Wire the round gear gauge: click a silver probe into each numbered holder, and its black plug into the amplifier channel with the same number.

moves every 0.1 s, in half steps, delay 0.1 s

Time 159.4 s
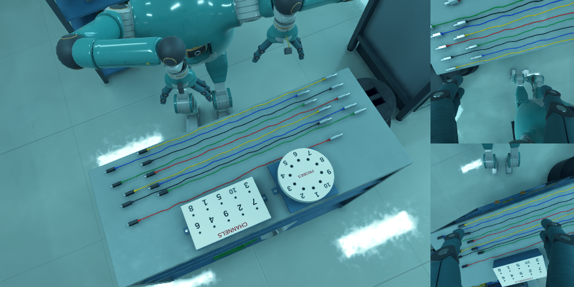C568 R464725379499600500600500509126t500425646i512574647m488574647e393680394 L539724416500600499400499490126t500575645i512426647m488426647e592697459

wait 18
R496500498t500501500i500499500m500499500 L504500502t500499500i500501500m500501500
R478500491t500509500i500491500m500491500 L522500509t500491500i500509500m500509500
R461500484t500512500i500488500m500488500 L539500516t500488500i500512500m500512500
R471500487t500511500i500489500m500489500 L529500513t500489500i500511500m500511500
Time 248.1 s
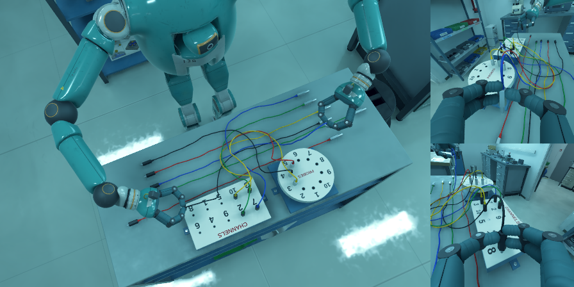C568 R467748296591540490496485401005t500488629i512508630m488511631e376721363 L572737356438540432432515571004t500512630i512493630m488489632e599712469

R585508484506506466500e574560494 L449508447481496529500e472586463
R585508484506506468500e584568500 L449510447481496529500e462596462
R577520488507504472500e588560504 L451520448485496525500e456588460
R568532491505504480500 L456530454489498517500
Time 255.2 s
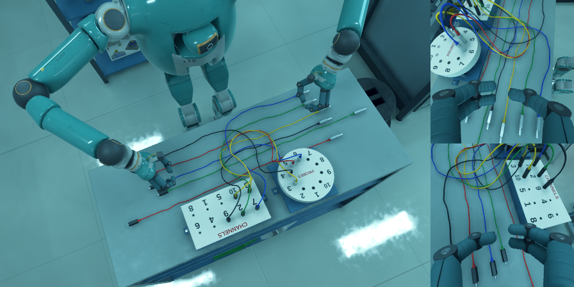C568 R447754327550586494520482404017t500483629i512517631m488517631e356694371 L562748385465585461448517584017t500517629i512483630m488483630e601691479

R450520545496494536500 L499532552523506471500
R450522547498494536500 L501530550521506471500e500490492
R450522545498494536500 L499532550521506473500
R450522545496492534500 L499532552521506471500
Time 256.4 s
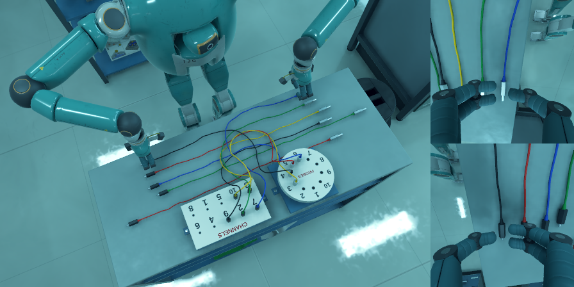C568 R423771347497599490538492408017t500483629i512517631m488517631e356694372 L563769409507600494462508592017t500517629i512483630m488483630e601696472

R500502500 L502504500498500498500
R498520496492500494500 L506520502492500494500
R496536494484500491500e485502513 L508536506486500493500
R494536498488500493500 L506538506486500495500
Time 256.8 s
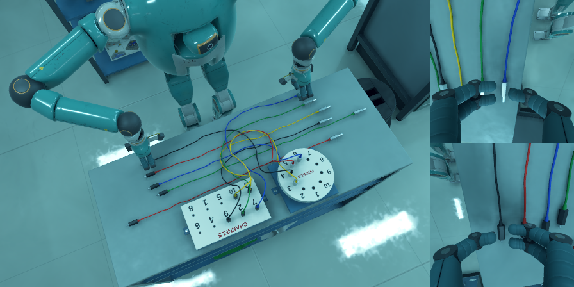C568 R423775346500599484537485408017t500483629i512517631m488517631e354694373 L564773409511599489463515592017t500517629i512483630m488483630e601698474

R498528498492500494500 L504532504490500497500
R500524498 L502524500
R500520500 L500520500
R500512500 L500512500
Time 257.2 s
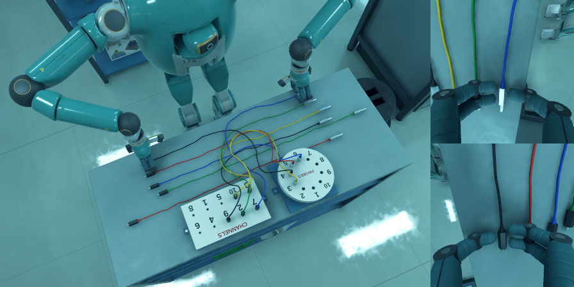C568 R422780346502598481537481409017t500483629i512517631m488517631e354696374 L564779410512598484463519591017t500517629i512483630m488483630e601700475

hold
Rt500499501
Lt500501501
Rt500503501i500496500m500496500 Lt500497501i500504500m500504500
R500502500t500504501i500495500m500495500 Li500505500m500505500
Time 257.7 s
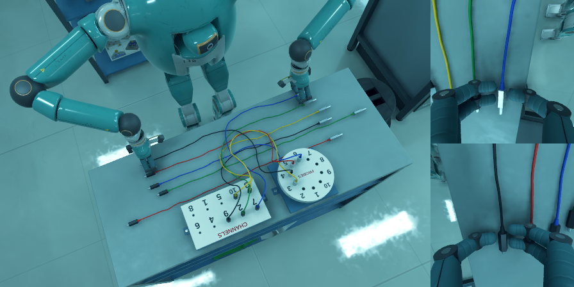C568 R422780346502598481537481409015t500484629i512516631m488516631e354696374 L564779410512598485463519591016t500516629i512484631m488484630e601701475

Ri500495500m500495500 Lt500497501i500505500m500505500
R500500498t500503501i500495500m500495500 Lt500497501i500505500m500505500
Rt500498500i500495500m500501500 Lt500502501i500505500m500499500
Ri500495500m500501500 Li500505500m500499500
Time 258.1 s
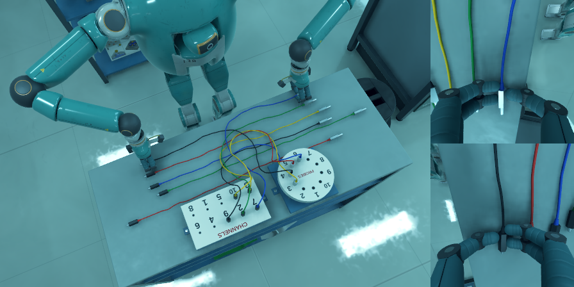C568 R422780346502598481537481409008t500487630i512510631m488513631e354696374 L564779410512598484463519591008t500514629i512489631m488487631e601701475

Ri500495500 Lt500500499i500500499m500502499
R500502500i500495500 Lt500497498i500501498m500505498
Ri500495500 L500500500t500497499
Ri500494500 L500500500
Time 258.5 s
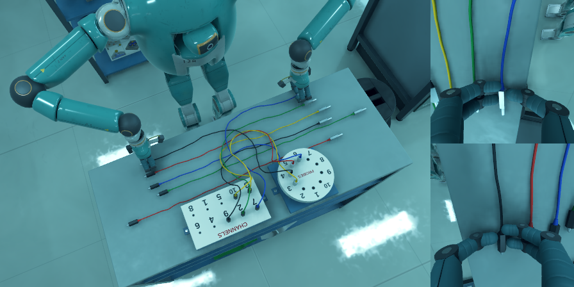C568 R423780346502598481537481409008t500485629i512506631m488514631e354696374 L564779410512598484463519591008t500514628i512490630m488489630e601701475

hold
Rt500502500i500498498m500498499 L500502500t500497499
Rt500505499i500498497m500496498
hold
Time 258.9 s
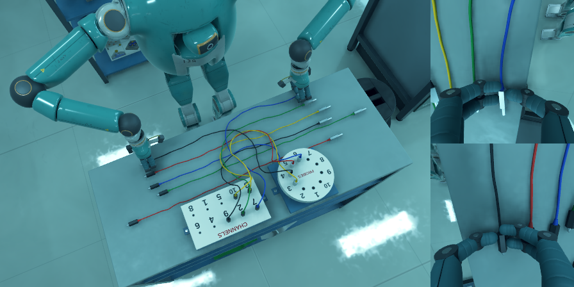C568 R422780346502598481537481409006t500485629i512504631m488513631e354696374 L564779410512598484463519591007t500513628i512490630m488489630e601701475

hold
hold
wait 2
R500490498 L500490498
R502476498502500496500 L500476498498498504500
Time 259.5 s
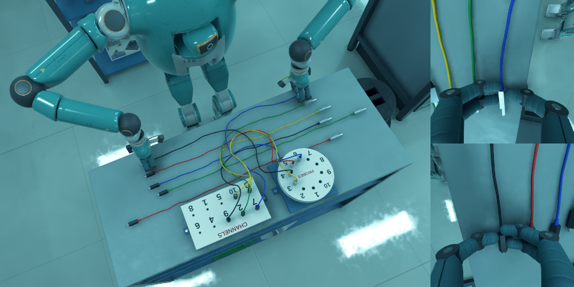C568 R422780346502598481537481409005t500486629i512505631m488512630e354696374 L564779410512598485463519591007t500513628i512490630m488489630e601700475

R506456492503502486500 L502456492493498512500i500502499
R509442486505504474500i500496498m500497499 L503442486487498521500t500497499m500504499
R519440475506504468500t500504498m500496499 L505436476483496529500i500503499
R528448465508504464500i500495498 L506440464482496533500t500496498m500505498
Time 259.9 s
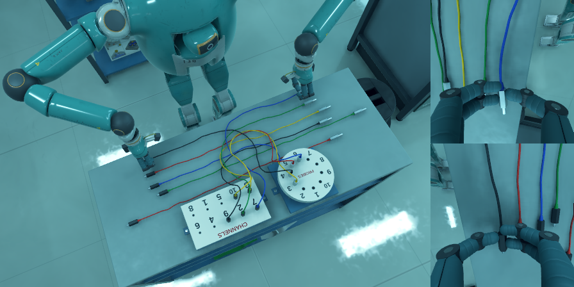C568 R424770344515597483532479408005t500486629i512505631m488512630e349688379 L564769407502598478459521589007t500513629i512491630m488489631e601690483

R538458456508506462500t500505498m500495498 L506446454480496533500t500495498i500504499
R540464452506506462500t500503498i500496498m500497498 L505448448480496533500t500494497m500506497
R540466452506506464500t500504498m500496498 L505448448480496531500i500504498
R540466452508506462500 L505448448480496531500t500493496i500505497m500507496
